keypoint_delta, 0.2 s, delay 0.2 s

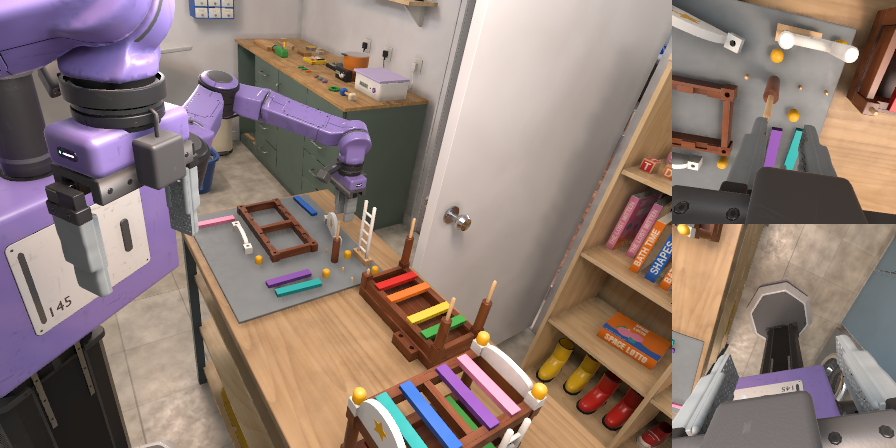R -151 249 324, 0 100 0, -43 0 -90, 94. L 81 608 1005, 0 100 0, 52 0 -85, 32. Base. Camera 793, 5 54 84, 100 -10 0

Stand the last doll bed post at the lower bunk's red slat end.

R500500500 L491511515499501501499500501 B500500500
